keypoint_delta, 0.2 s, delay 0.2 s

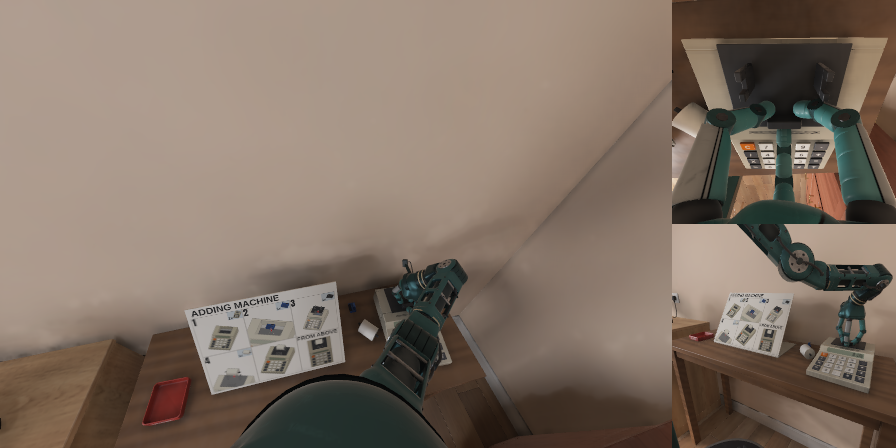R 258 772 377, 0 100 0, 93 1 -36, 26, tips 0 -21 153, 18 11 153, -19 11 152. Base. Head 3 45. Camera 858, 0 70 71, 100 0 0

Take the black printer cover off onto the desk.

R501501500511501495489501503t500509500i492495500m501499500 B500500500
